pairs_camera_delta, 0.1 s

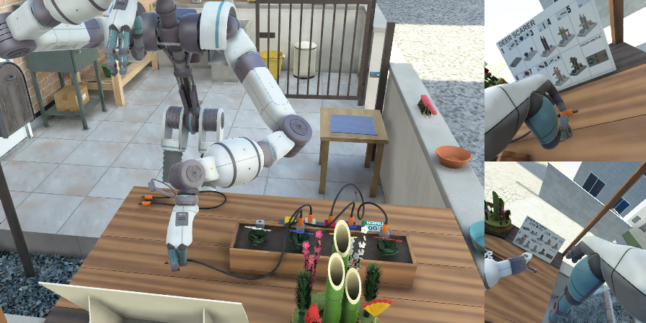R -304 -275 1215, 1 87 49, -19 48 -85, 119, tips 21 -14 152, 30 130 154, 6 130 155. L -180 287 1246, -6 89 46, -8 -46 88, 0, tips 24 -41 132, 27 -70 135, 9 -55 80. Camera 926, -2 -87 -50

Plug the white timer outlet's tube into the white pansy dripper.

R: position x=+0 y=+0 z=+0 | L: position x=+28 y=-35 z=-4 rotation rx=+0.4 ry=+12.8 rz=-4.3 grip=-1 thumb thumb_x=+1 thumb_y=-11 thumb_z=-5 index index_x=+2 index_y=+11 index_z=-6 middle middle_x=+0 middle_y=-1 middle_z=-2
